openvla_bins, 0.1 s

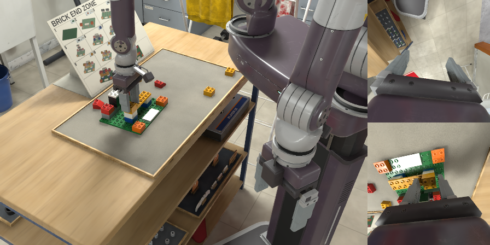R -173 -61 1274, 0 78 62, -43 56 -71, 46. L 178 150 733, -1 78 63, 49 55 -68, 94. Base. Camera 832, 1 -78 -62

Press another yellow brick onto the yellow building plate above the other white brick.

127 117 132 128 130 130 118 128 128 128 128 128 128 255 128 128 128
